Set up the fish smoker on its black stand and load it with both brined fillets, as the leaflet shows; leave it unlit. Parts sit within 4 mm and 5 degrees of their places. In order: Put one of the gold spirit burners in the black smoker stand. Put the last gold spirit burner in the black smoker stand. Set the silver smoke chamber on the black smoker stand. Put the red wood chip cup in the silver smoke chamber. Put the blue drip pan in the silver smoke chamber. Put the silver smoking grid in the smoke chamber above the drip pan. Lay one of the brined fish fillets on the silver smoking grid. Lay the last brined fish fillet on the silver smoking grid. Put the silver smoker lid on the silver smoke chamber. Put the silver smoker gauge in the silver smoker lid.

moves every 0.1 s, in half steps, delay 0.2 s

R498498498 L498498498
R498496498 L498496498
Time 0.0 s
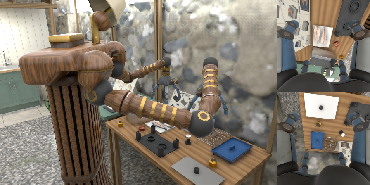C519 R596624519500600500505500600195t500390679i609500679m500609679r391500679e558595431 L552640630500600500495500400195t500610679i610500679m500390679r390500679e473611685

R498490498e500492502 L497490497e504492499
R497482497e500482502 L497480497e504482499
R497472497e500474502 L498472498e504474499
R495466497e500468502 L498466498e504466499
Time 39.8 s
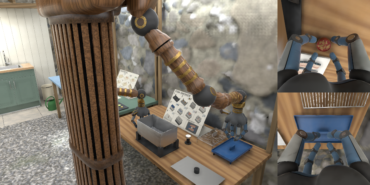C519 R654682544500600500599500483039t500470679i529500678m500529678r471500679e577584479 L502706634500600500400500491074t500547679i546500679m500453679r454500679e405602617

hold
hold
hold
L496500501
Lt500496500i497500500m500503500r503500500
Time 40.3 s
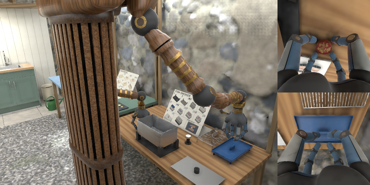C519 R654682544500600500599500483039t500470679i529500678m500529678r471500679e577584479 L502708634500600500400500491074t500547679i546500679m500453679r454500679e406602617

Lt500491500i491500500m500508500r509500500
Lt500488500i488500500m500511500r512500500
Lt500489500i489500500m500511500r511500500
Lt500495498i493500498m500507498r507500498
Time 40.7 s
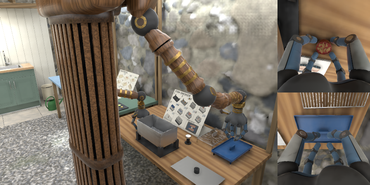C519 R654682544500600500599500483039t500470679i529500678m500529678r471500679e577584479 L502708634500600500400500491060t500539679i540500679m500459679r460500679e405602617

Lt500485493i478500490m500522490r522500490
Lt500474486i464500479m500536480r536500479
Lt500469483i457500473m500542474r543500473
Lt500470483
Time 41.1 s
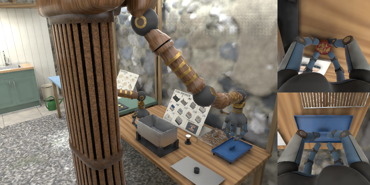C519 R654682544500600500599500483039t500470679i529500678m500529678r471500679e577584479 L502709634500600500400500491049t500534678i534500678m500465678r465500678e405602617

hold
hold
L498488498
L498472498
L498452498500498500500
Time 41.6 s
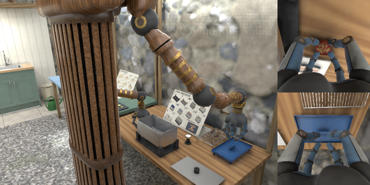C519 R654682544500600500599500483039t500470679i529500678m500529678r471500679e577584479 L502708634500600500400500491048t500533678i534499678m500465677r466500678e405602617

L499434496500496500500
L502416491500494500500e488494509
L504406489500494500500e492496508
L505402487498490500500e498500498
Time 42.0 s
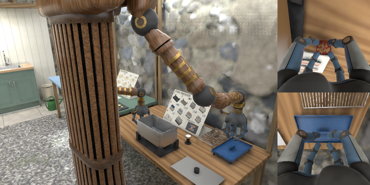C519 R654682544500600500599500483039t500470679i529500678m500529678r471500679e577584479 L503696634500600500401500489048t500533678i534499678m500465677r466500678e401601618

L506404482498486500500e506504490
L510408471500480502500e515510482
L516416460500474502500e527516474
L525430445500464500500e537520461
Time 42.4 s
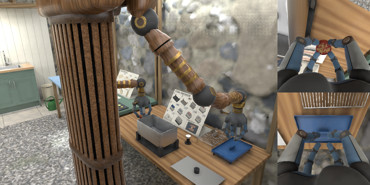C519 R654682544500600500599500483039t500470679i529500678m500529678r471500679e577584479 L504675630501600500402501480048t500533678i534499678m500465677r466500678e400601617

L531446434498456500500e545522453
L535464425498450502500e551522450
L535482419500446502500e551520452
L537498416500444502500e547516455
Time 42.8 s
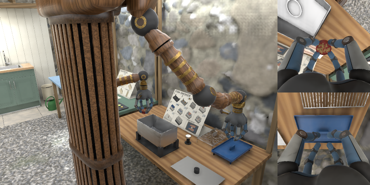C519 R654682544500600500599500483039t500470679i529500678m500529678r471500679e577584479 L510661617501600500412501452048t500533678i534499678m500465677r466500678e408605608

L537512418500444500500
L535524419498446500500
L533534419498446500500i459502473m501542474
L531544426500450498500
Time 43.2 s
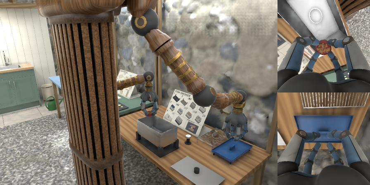C519 R654682544500600500599500483039t500470679i529500678m500529678r471500679e577584480 L519662599500600500441500420048t500533678i534499678m500465677r466500678e417608599

L529554434500454498500
L521562446500464498500
L515566464500476498500
L506562480498488498500
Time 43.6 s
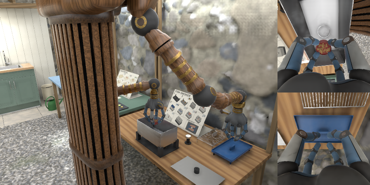C519 R654682544500600500599500483039t500470679i529500678m500529678r471500679e577584480 L527673583499600500474500403048t500533678i534500678m500465677r466500678e424609593

L499552494498496498500
L496534499
L496516501
L496506501
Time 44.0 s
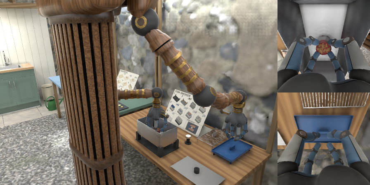C519 R654682544500600500599500483039t500470679i529500678m500529678r471500679e577584480 L528686579499600500483500401048t500533678i534500678m500465677r466500678e425609592

hold
L498498500
hold
hold
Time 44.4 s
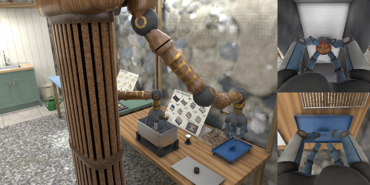C519 R654682544500600500599500483039t500470679i529500678m500529678r471500679e577584480 L528687579500600500482500402048t500533678i534500678m500465677r466500678e425609592

hold
hold
L497498503
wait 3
L498500498
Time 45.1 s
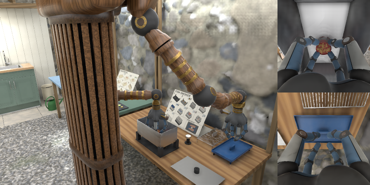C519 R654682544500600500599500483039t500470679i529500678m500529678r471500679e577584480 L528687579500600500482500402048t500533678i534500678m500465677r466500678e425609592

L498504500
L496508501
L496510501
L496510501500498500500
L498510500
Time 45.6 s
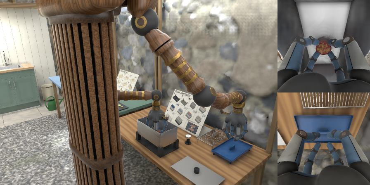C519 R654682544500600500599500483039t500470679i529500678m500529678r471500679e577584480 L528689579500600500482500402048t500533678i534500678m500465677r466500678e425609592

L498508498
L498508498
L498510500
L498510500
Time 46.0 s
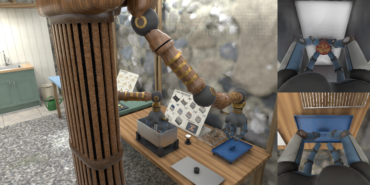C519 R654682544500600500599500483039t500470679i529500678m500529678r471500679e577584480 L528691579500600500483500401048t500533678i534500678m500465677r466500678e425609592

L496508501
hold
hold
R498506498 Lt500483492i475501488m500525488r525500488
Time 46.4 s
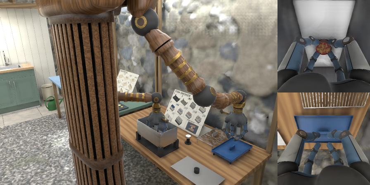C519 R654682544500600500599500483039t500470679i529500678m500529678r471500679e577584480 L528693579500600500483500401048t500533678i534500677m500465677r466500678e425609592

R498518498 Lt500498499i497500499m500503499r503500499
R496534501 Lt500501500i501500500m500499500r499500500
R496548501500500498500 Lt500501500i501500500m500499500r499500500
R496556501 Lt500501500i501500500m500499500r498500500
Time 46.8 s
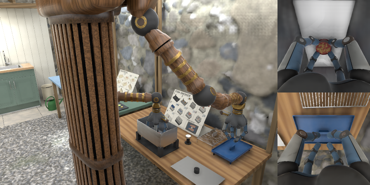C519 R654687544499600500599501483039t500470679i529500678m500529678r471500679e577584482 L528693579500600500483500401051t500535678i536500678m500464678r465500678e425609592

R498554498 Lt500502500i501500500m500498500r498500500
R498542498 Lt500506500i505500500m500495500r495500500
R498528498 L498500498t500507500i507500500m500494500r495500500
R496518501 Li505500501m500496501r496500501
